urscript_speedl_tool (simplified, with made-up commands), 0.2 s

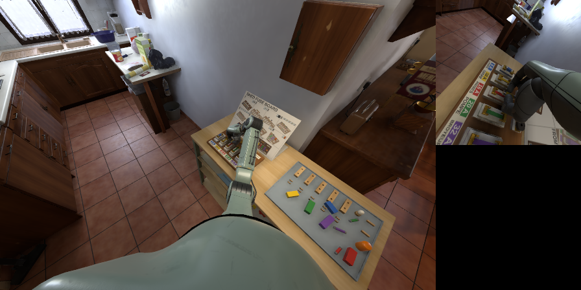R 96 710 633, 1 100 -1, -54 1 84, 0, tips 22 44 129, 25 68 131, 8 54 76, -13 51 68. Base. Camera 1614, 0 76 65, 100 0 0

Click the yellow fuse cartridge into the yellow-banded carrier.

speedl(in_tool([0.053, 0.197, 0.011, -0.02, 0.04, -0.03]), a=5)
rq_move(255)
set_thumb([0.000, 0.000, 0.000])
set_index([0.000, 0.000, 0.000])
set_middle([0.000, 0.000, 0.000])
set_ring([0.000, 0.000, 0.000])
set_base([0.000, 0.000, 0.00])
